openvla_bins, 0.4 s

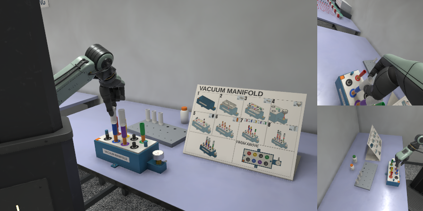R -179 16 1047, 7 92 38, 9 -38 92, 11, tips 20 36 148, 21 77 150, 8 54 75, -13 52 67. Base. Camera 545, -6 -95 -31

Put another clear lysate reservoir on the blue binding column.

128 125 127 128 128 128 43 128 121 128 127 135 128 128 127 130 128 128 131 128 128 128
